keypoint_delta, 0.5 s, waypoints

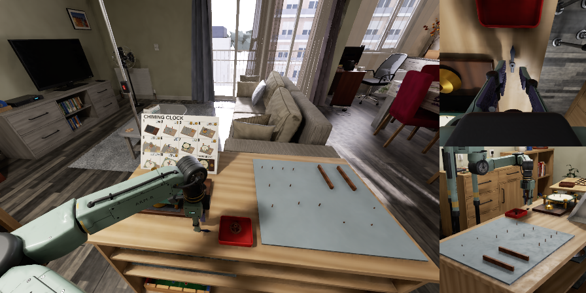R -77 551 333, 0 100 0, -8 0 -100, 26. Base. Camera 607, 0 56 83, 100 0 0

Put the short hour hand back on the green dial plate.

R499533500500501500499501500 B500500500
